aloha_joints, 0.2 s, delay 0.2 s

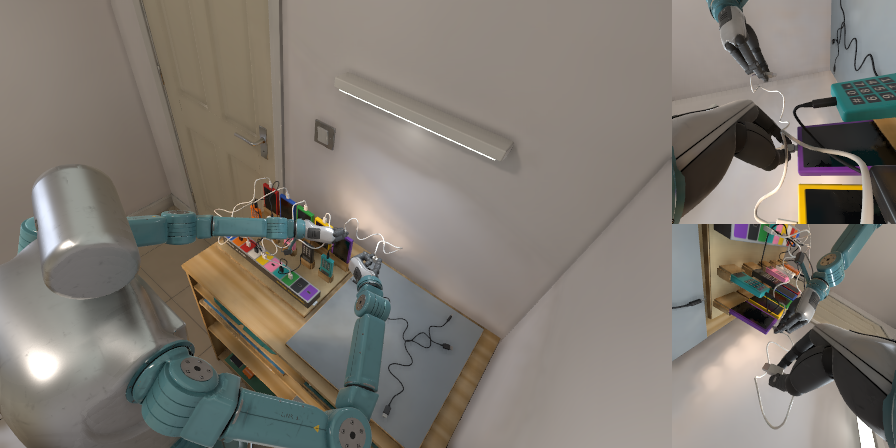R joints 51 53 -45 93 91 -22 -108, 654 -255 1039, 96 0 -28, 0 100 -1, 3, tips 16 34 125, 16 58 125, 7 45 63. L joints 67 1 -68 49 13 1 -14, 710 -94 989, 90 -19 -40, 1 91 -41, 0, tips 7 -42 122, 15 -60 127, 7 -45 63. Torso joints 319. Base. Camera 26 -521 1843, 58 39 -71, 63 -77 9
[1.167, 0.016, -1.189, 0.856, 0.220, 0.020, -0.242, 0.00, 0.007, -0.042, 0.122, 0.015, -0.060, 0.127, 0.007, -0.045, 0.063, 0.884, 0.918, -0.779, 1.627, 1.584, -0.383, -1.877, 0.03, 0.016, 0.034, 0.125, 0.016, 0.058, 0.125, 0.007, 0.045, 0.063, 0.319, 0.000, 0.000, 0.000]

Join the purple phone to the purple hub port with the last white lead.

[1.067, -0.025, -1.014, 0.858, 0.142, -0.010, -0.323, 0.00, 0.018, -0.063, 0.114, 0.021, -0.030, 0.113, 0.007, -0.045, 0.063, 0.887, 0.914, -0.780, 1.622, 1.584, -0.386, -1.879, 0.00, 0.019, 0.061, 0.114, 0.021, 0.033, 0.113, 0.007, 0.045, 0.063, 0.318, 0.000, 0.000, 0.000]
